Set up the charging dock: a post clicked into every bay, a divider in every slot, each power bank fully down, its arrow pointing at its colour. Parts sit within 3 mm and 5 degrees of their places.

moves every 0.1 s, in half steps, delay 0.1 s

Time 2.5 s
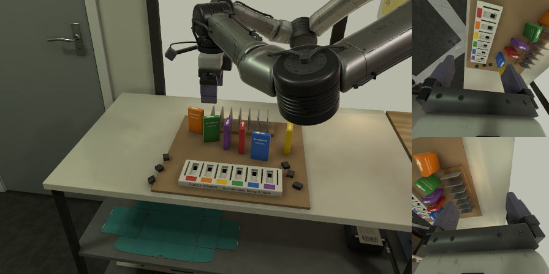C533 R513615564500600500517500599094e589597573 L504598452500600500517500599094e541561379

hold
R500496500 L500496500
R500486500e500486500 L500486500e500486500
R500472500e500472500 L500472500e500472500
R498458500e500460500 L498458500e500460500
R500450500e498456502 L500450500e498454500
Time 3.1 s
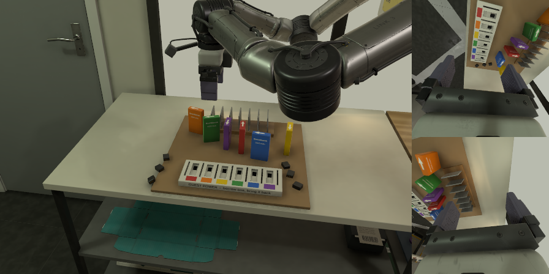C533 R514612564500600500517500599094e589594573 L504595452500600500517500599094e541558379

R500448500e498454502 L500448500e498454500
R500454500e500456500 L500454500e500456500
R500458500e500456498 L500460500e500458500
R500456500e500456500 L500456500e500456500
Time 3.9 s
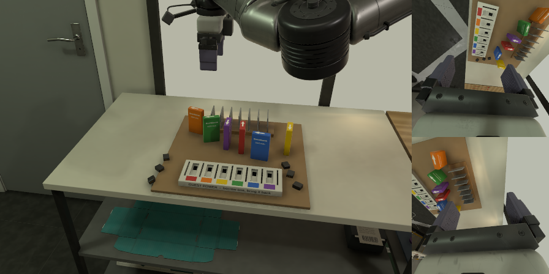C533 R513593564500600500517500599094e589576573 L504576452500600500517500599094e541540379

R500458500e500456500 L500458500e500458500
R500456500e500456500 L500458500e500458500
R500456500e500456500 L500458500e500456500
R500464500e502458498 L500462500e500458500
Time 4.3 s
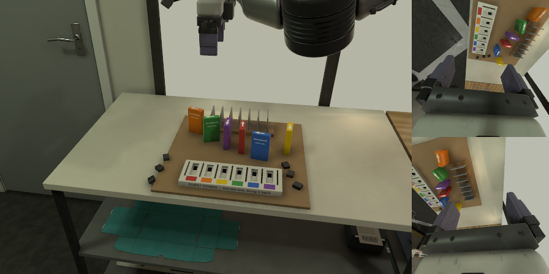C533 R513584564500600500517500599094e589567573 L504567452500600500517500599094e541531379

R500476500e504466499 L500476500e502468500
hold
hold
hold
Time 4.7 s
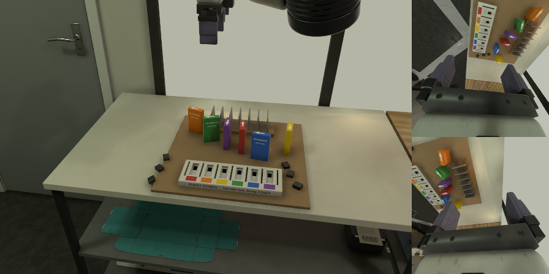C533 R513578564500600500517500599094e590561573 L504562452500600500517500599094e542524379

hold
hold
L500498500
B503500505
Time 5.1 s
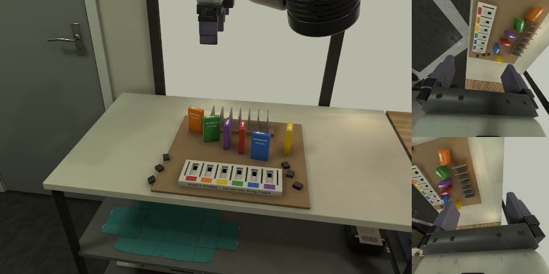C533 R513579564500600500517500599094e589561573 L504562452500600500517500599094e541524379

B507500513
B513500523
B518500532
B523499541
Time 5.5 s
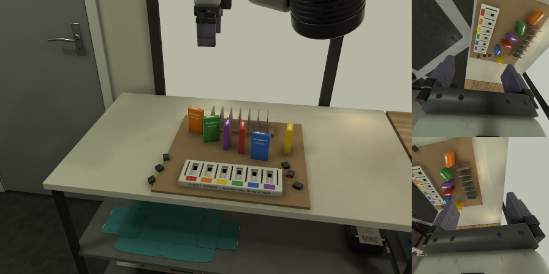C533 R506579558500600500513500599094e584561572 L502562446500600500512500599094e542524377

B528498549
B533497557
B537495564
B541493570
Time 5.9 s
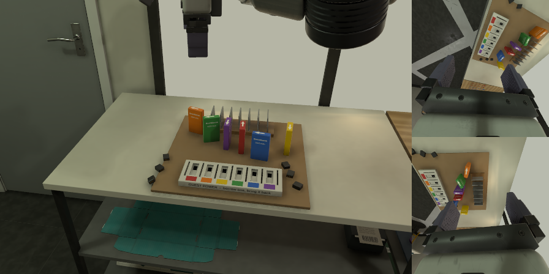C533 R483579540500600500498500600094e560561565 L496562429500600500498500600094e545524366

B545491574
B547487579
B549483582
B549480585
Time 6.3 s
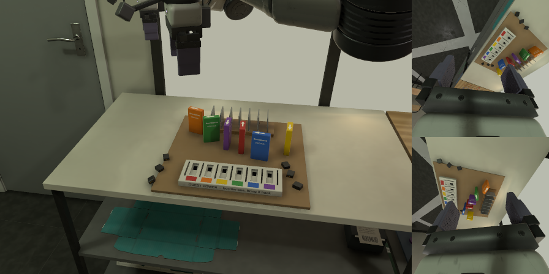C533 R454578511500600500476500597094e525561552 L490562405500600500476500597094e552524355

B550477587
B548474587
B546471586
B543469584
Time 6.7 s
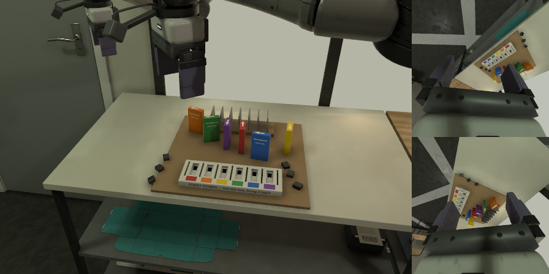C533 R429578477500600500453500588094e488561533 L490562382500600500453500588094e562524348

B539468581
B534468577
B530469573
B526471567
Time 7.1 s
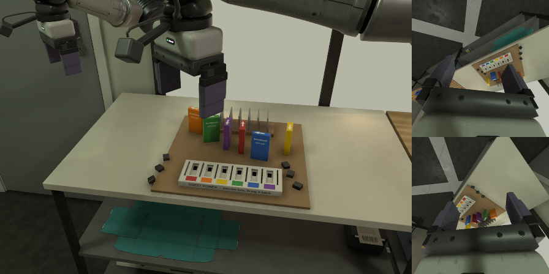C533 R414578445500600500434500575094e458561512 L496562367500600500434500575094e574524350

B522472561
B517475554
B513478546
B510482538
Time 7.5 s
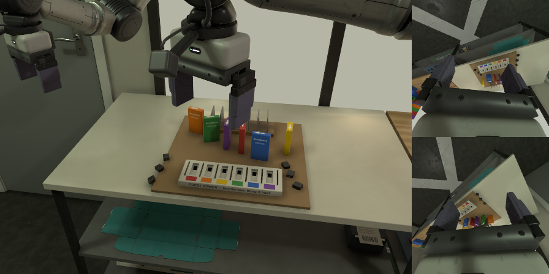C533 R410578422500600500422500563094e441561495 L503562359500600500422500563094e583524356

B508487529
B505491519
B502495510
hold
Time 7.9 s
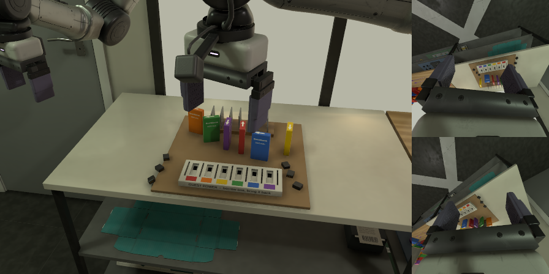C533 R410578413500600500418500557094e434561486 L507562357500600500418500557094e588524360

hold
hold
hold
hold
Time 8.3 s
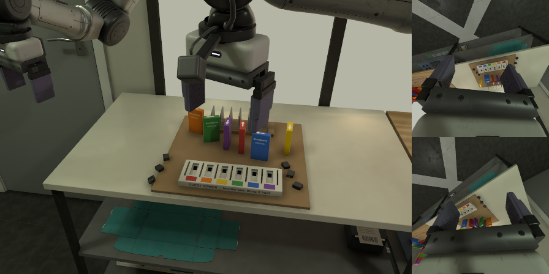C533 R410578413500600500418500557094e433561485 L508562357500600500418500557094e589524360

R502502500500500500460 L502502500500500500460
R505512505500500500460e495500513 L506510509500500500460
R514526513500502498460e488502528 L514522519500504500460
R525548528499508494500e484506550 L527542538500512500500
R539570539500516490500e485510566 L540562555500522500460
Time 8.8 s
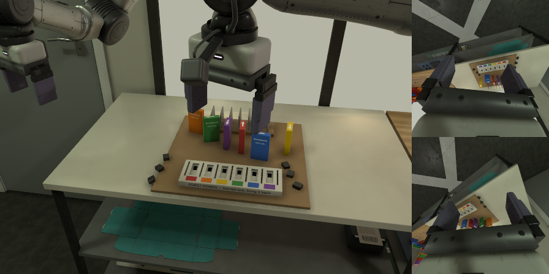C533 R411581414500600500418500557093e432561488 L509564359500600500418500558090e590525361

R551590551501522484460e491514576 L551578570500532500460
R556600554500526480463e514530572 L554586574500540500464
R558604555500528480500 L556588577500544500500
R560604555502526480500 L557590579500546500500
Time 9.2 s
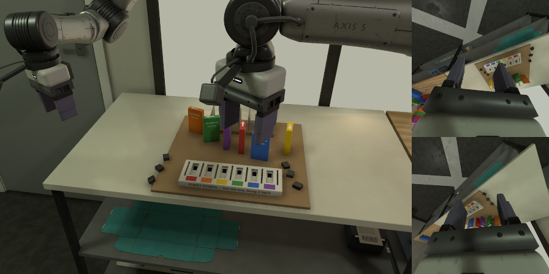C533 R420598423510599500427508568057e431565502 L518579371500600500432500573054e600532364

R558602555504526480500 L557588579502546500500
R556602554506526481500 L556588577502544498500
R556602554506526481500 L556588577500544498500
R558602555506526481500 L556588577500544500500
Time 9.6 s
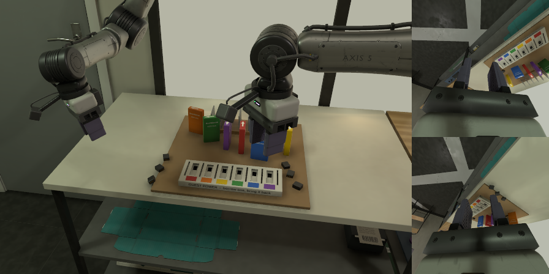C533 R432619434524597499444515581038e442573514 L530597387500600500459500591036e609539369

R556602556508526479500 L557588579500546500500e527526526
R556602554508526479500 L556586579500546500500
R555602550508526479500 L556586577500544500500
R553604551510524482500 L556588577500544500500
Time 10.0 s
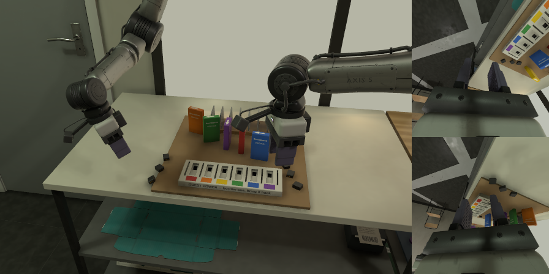C533 R444640445538593498462517591038e453579521 L542615403500600500491500600036e614545375

R548598546509522484500 L556588577500544500500
R540586537509518487500 L556586577500544500500
R524564523506510493500 L556586579502544500500e502536531
R510542510 L556588577502544500500e496536532
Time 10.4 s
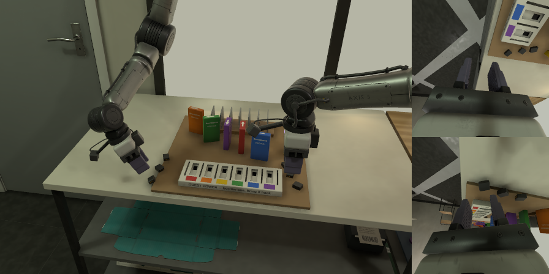C533 R454661455548587497479515597038e462582522 L553633419500600500522500598036e617552382

R502520502 L552590574500544500500e491540535
R500506500500500500500 L553590572500544500500
L548588567500538500500
L540580555500528500500
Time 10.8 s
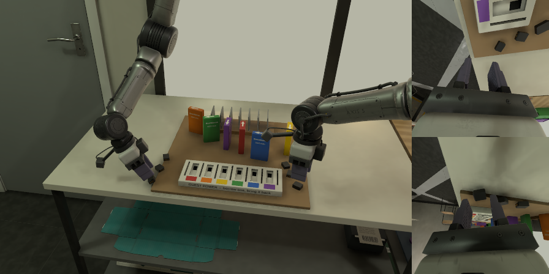C533 R456666456549587497481514597038e463583520 L565652435500600500552500586036e616561390

L525560536500516500500
L513540517
R500500500 L505520503500502500500
hold
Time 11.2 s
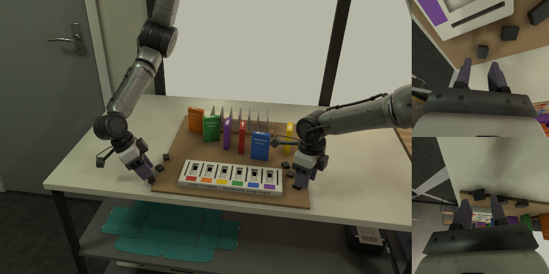C533 R456666456549587497481514597038e463583520 L571665443500600500563500577036e614567397

L500500500
hold
hold
R504508499500502500500 L498510498
R511516498498504500500 L498520498
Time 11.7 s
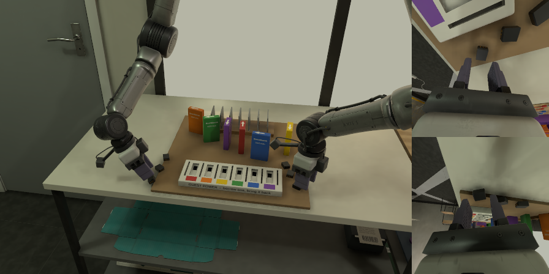C533 R456666456549587497481514597038e463583520 L571666443500600500563500577036e613567397

R515522499 L500526500
R514522501 L500524502
R511516498 L500518502
R507510497 L500514500
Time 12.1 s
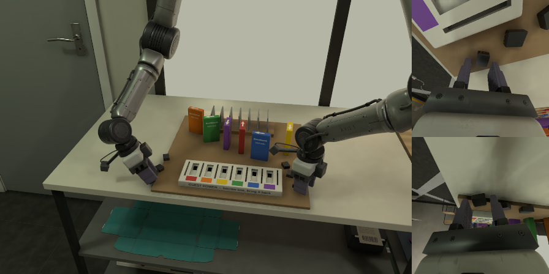C533 R459671456550587496483515597038e465583518 L571671443500600500563500577036e612569399

R502506498
L500502500
hold
R500500500500500500462 L500500498500500500464
hold
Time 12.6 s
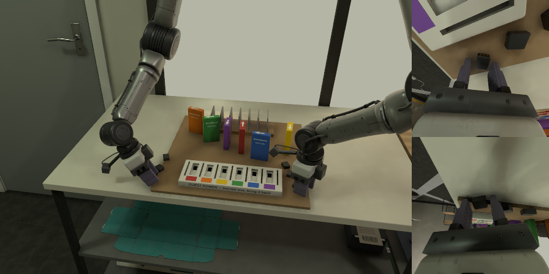C533 R459672456550587496482515597038e465584517 L571673443500600500563500577036e611570400

L500500500
hold
hold
hold
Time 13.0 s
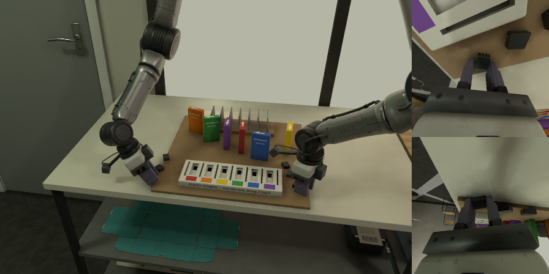C533 R459672456550587496482515597025e465584517 L571673443500600500563500577023e611570400

hold
hold
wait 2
R500488500
R500478500501500504500
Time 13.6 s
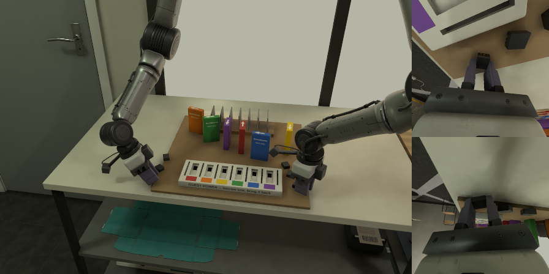C533 R459672456550587496482515597025e465584517 L571673443500600500563500577019e611570400

R504476501501500515500
R513482498503498527500
R525490497502498539500
R532496494502498549500
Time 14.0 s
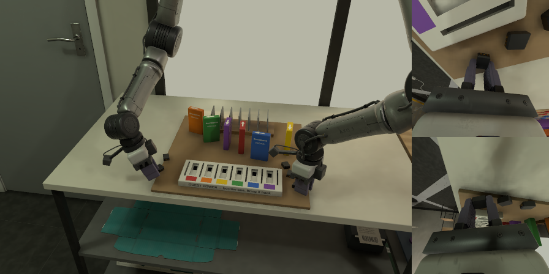C533 R460667456537593497480511597025e467584523 L571673443500600500563500577019e611570400

R532502494502500549500
R526506495503500544500
R515512497502500531500
R507514497500498518500
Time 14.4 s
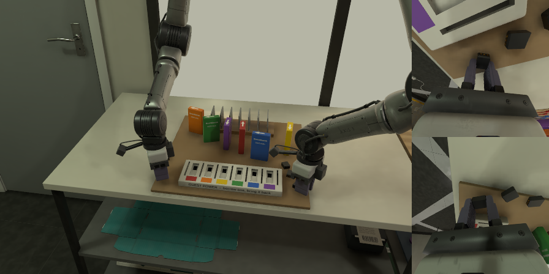C533 R466668455506600500477502597025e475585527 L571673443500600500563500577019e611570400

R500510500500498508500
hold
hold
R500500500
hold
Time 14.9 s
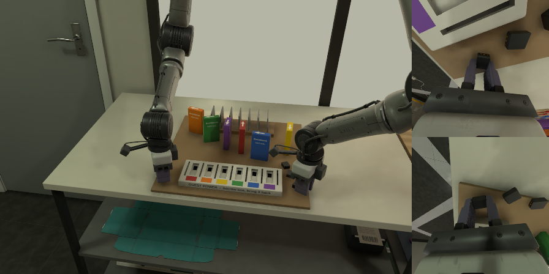C533 R467669454500600500477500597025e477586526 L571673443500600500563500577019e611570400

hold
R500506502
R502512502502502500500
R502512500
R500508498
hold
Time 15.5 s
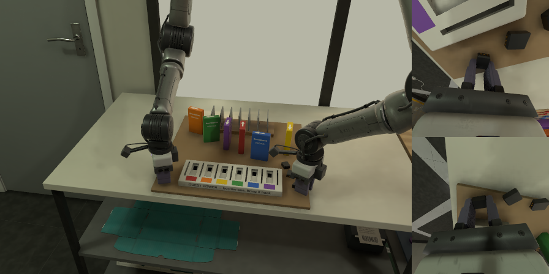C533 R467671455500600501477499597025e477586525 L571673443500600500563500577019e611570400

R500504500
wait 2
R500502500500500500513 L500488500e498494491
L496474501500500502500
R500500500 L475464501506500509500
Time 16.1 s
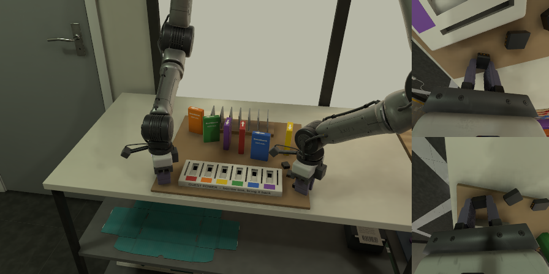C533 R467671455500600501477499597025e478586525 L571672443500600500563500577019e611570399

L450460504514498519500
L421460507521496529500
R500498500 L404464511525494536500
R500486500500500500492 L393470513529494540500
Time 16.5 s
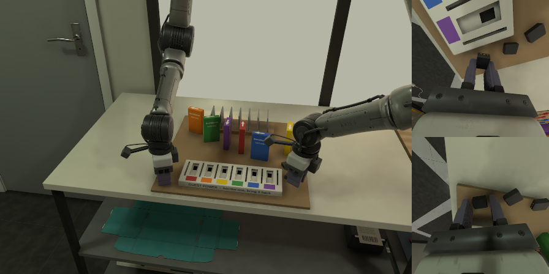C533 R467671454500600501477499597038e478586525 L561664444488599508562501578019e612567396

R504472501498498498500 L392472511531496541500
R524454501490486488500 L390474510531496541500
R549442502482474478500 L392474511531496541500
R571440504473462470500e482486560 L404478511527496536500
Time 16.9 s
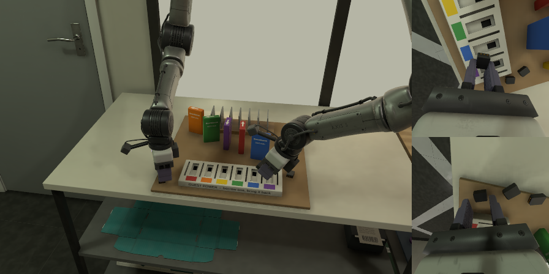C533 R469666454503600498474503597031e477585529 L539658446461588527559501581019e608567394

R585440503468458467500e478484559 L417480508523496529500
R593442503462456466500 L438486504514498519500
R597444503458456467500 L460490504508498510500
R599448504455458470500 L483496503
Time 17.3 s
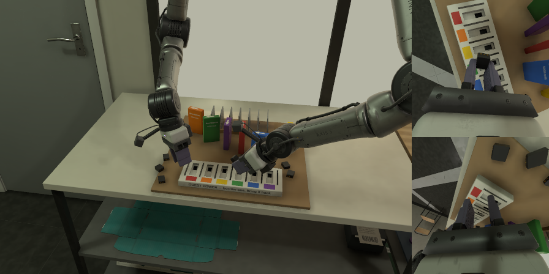C533 R485654455527594481452530582030e474582540 L522654448443572539557500582019e600569395

R598452501453462472500
R593464496456466477500
R583476492461472482500
R561496490474484489500
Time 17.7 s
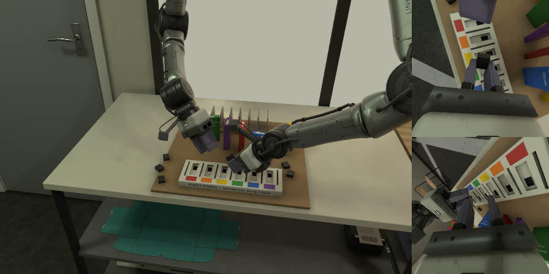C533 R505644455551578464442562552030e472579548 L519653449442571540557500582019e599569395

R537510489489494494500
R516512491
hold
hold
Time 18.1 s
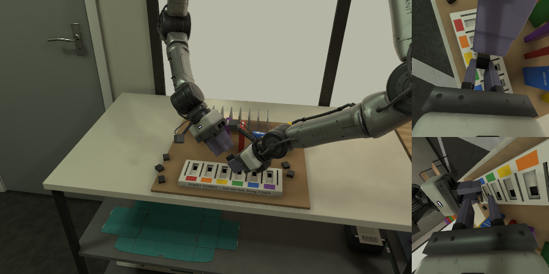C533 R514644453558571460442571540030e474580546 L520654449442571540557500582019e599569395

hold
hold
R505506497
R509512494
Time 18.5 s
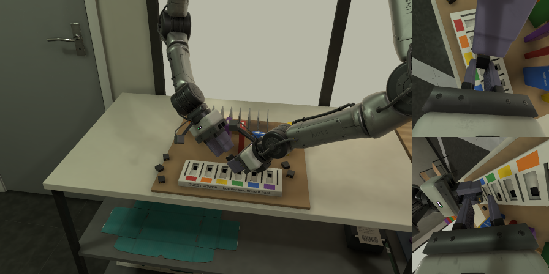C533 R514645453558571460442571540030e474581546 L520654449442571540557500582019e599569395

R514516491
R512516490
R510514492
R507508495
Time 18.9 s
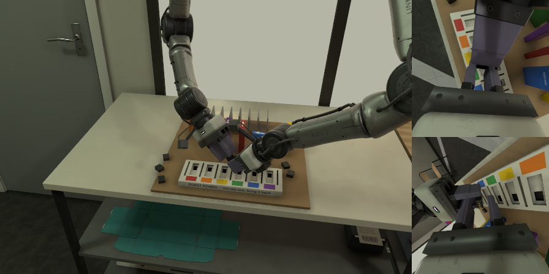C533 R516648451558571460442571540030e476582543 L520654449442571540557500582019e599569395

R504504499
hold
R500500500
R500500500500500500470
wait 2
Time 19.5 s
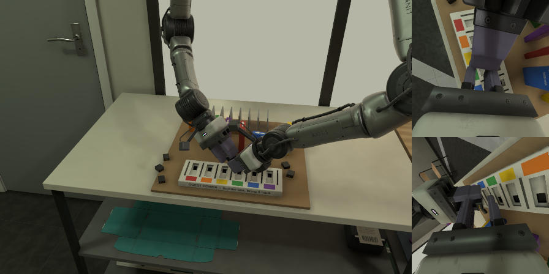C533 R517649451558571460442571540030e477582542 L520654449442571540557500582019e599569395

hold
hold
hold
hold
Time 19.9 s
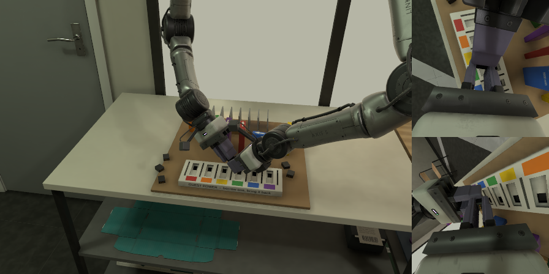C533 R517648451558571460442571540011e477582542 L520654449442571540557500582019e599569395

hold
L500500498500500500513
hold
hold
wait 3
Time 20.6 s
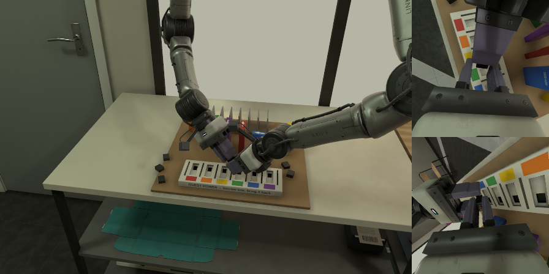C533 R517649451558571460442570540011e477582542 L520654448442571540557500582032e599569395

R496494501 L504494499
R489486506500498502500 L512486492
R476484516502494511500 L528480493494504499497
R462486525507488528500 L549482502482510496500
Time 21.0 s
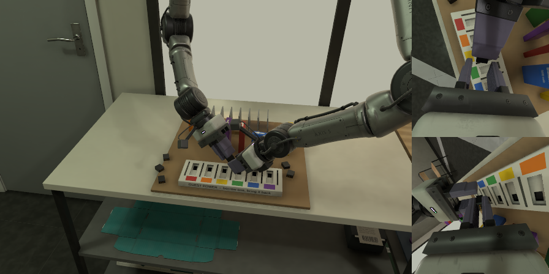C533 R515647452557572460441570540011e476582543 L521652447442571540557500582032e600568394

R449494530514480544500 L570494518469520492500e539490498
R440502535518476553500 L583508531458528485500e529498506
R432510533519472555500 L588518540451534482500
R432518535523470556500 L590524549451538478500
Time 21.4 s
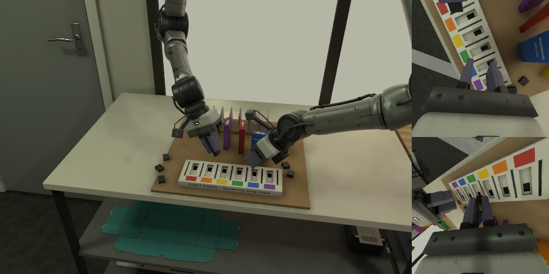C533 R504646458537589475417544535011e471580546 L536651451453583529569514571029e608566393

R440526535524472552500 L590530551454540476500
R448528526523474546500 L586532548454542474500
R463530519520478535500 L583534545458542473500
R480528510514486521500 L573538541465538472500
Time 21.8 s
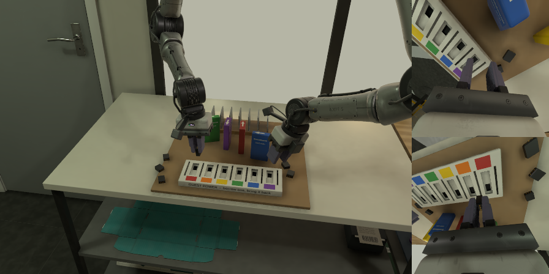C533 R493651464507600495403508521011e467580542 L554657461474596510589520541029e608570399

R493522505506492509500 L553538529474528478500e467526534
L531534518486516487500
L513524507495508493500
L506512501499502496500
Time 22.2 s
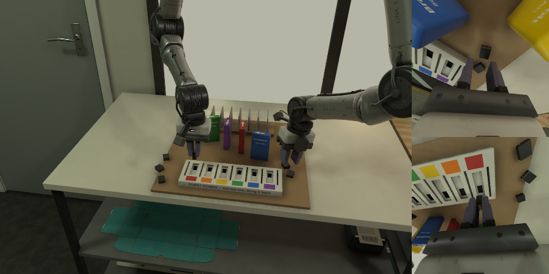C533 R491655465500600500401500516011e467581539 L564665467487599498597513522029e603575406

hold
hold
hold
hold
R500516500 L498510502500498500500
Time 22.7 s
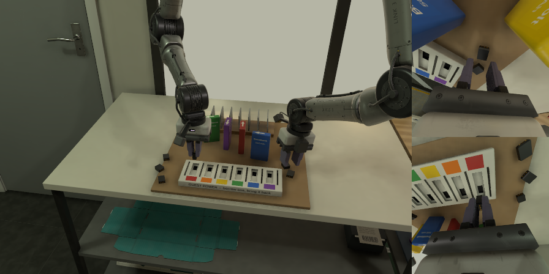C533 R491655465500600500401500516011e467581539 L564665467488599497597512522029e602576407

R500534500 L498520502500496500500
R500542500 L497526504
R500540500 L500524500
R500532500 L500520500
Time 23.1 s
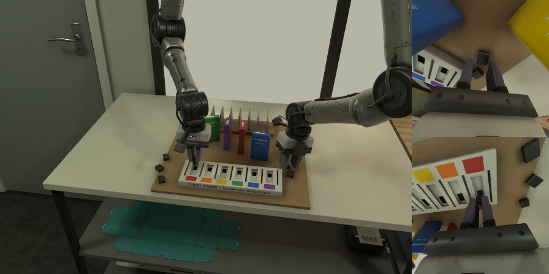C533 R491661465500600500401500517011e469582537 L564669467489599497596512524029e602577409

R498524500 L500512500500500500471
R498512502 L500506500
R498506502 L500502500
R502504502
